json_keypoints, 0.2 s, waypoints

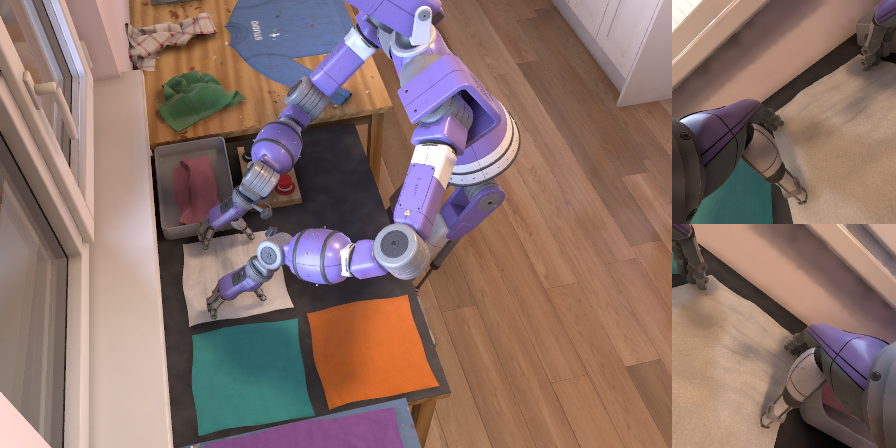R 557 93 9, 1 0 -100, 100 0 1, 96, tips 15 -13 123, 21 106 124, 4 107 126, -13 107 121. L 558 286 13, 1 0 -100, -100 1 -1, 96, tips 15 13 123, 22 -105 124, 4 -106 125, -12 -107 121. Base. Camera 519 1186 1392, -14 -61 -78, -97 23 -1
{"right": {"points": [556.3, 93.1, 128.5, 499.3, 92.8, 8.0, 615.3, 92.5, 9.0], "thumb": [15.0, -12.9, 122.6], "index": [21.3, 105.6, 124.0], "middle": [3.7, 106.6, 125.8], "ring": [-12.7, 106.9, 121.3]}, "left": {"points": [556.1, 286.4, 133.0, 499.9, 286.4, 12.1, 615.9, 285.8, 13.9], "thumb": [14.8, 12.7, 122.7], "index": [21.6, -105.4, 123.8], "middle": [4.1, -106.0, 125.0], "ring": [-12.4, -107.0, 121.4]}, "base": [0.0, 0.0, 0.000]}

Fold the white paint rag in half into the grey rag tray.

{"right": {"points": [556.3, 93.1, 127.9, 499.3, 92.8, 7.4, 615.3, 92.5, 8.4], "thumb": [15.0, -11.9, 122.6], "index": [21.1, 105.9, 123.8], "middle": [3.8, 106.8, 125.8], "ring": [-12.8, 107.3, 121.1]}, "left": {"points": [556.1, 286.5, 132.4, 499.9, 286.5, 11.5, 615.9, 285.9, 13.3], "thumb": [15.1, 12.7, 122.4], "index": [21.5, -105.5, 123.7], "middle": [4.3, -105.9, 125.1], "ring": [-12.1, -106.6, 121.7]}}
